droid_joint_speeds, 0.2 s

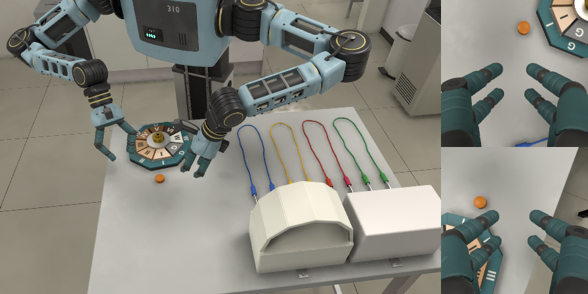R joints 56 43 -74 128 -132 67 -60, 416 -11 96, 36 45 -82, 78 -62 0, 35, tips 19 -26 131, 19 25 131, -19 25 131, -19 -25 131. L joints 90 77 -100 126 -83 60 -123, 396 198 109, 9 -41 -91, -98 -21 0, 27, tips 18 21 131, 19 -22 131, -19 -22 131, -19 21 131. Torso joints 726. Base. Camera 926 498 786, -65 -27 -71, -37 93 -1

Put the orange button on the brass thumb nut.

[0.11, -0.78, -0.19, -0.57, 0.04, -0.04, -0.32, 0.68, 0.000, 0.000, 0.000, 0.000, 0.000, 0.000, 0.000, 0.000, 0.000, 0.000, 0.000, 0.000, -0.10, 0.34, 0.02, -0.10, 0.00, -0.35, 0.17, 0.76, 0.000, 0.000, 0.000, 0.000, 0.000, 0.000, 0.000, 0.000, 0.000, 0.000, 0.000, 0.000, 0.000, 0.000, 0.000, 0.00]
